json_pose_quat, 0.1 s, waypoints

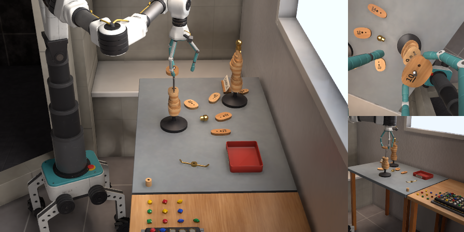R 429 -417 286, -1 1 -100, -92 39 1, 86, tips 0 -56 200, 41 22 200, -40 22 200. Base. Camera -366 -2156 1285, 34 77 -54, 91 -41 0
{"arm": {"position": [0.429, -0.417, 0.286], "rotation": [0.000, -0.553, 0.833, 0.007], "gripper": 0.086, "thumb": [0.000, -0.056, 0.200], "index": [0.041, 0.022, 0.200], "middle": [-0.040, 0.022, 0.200]}, "base": [0.000, 0.000, 0.000]}

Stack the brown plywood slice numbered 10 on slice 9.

{"arm": {"position": [0.429, -0.417, 0.246], "rotation": [0.002, -0.552, 0.834, 0.002], "gripper": 0.070, "index": [0.016, 0.019, 0.197], "middle": [-0.016, 0.019, 0.197]}, "base": [0.000, 0.000, 0.001]}
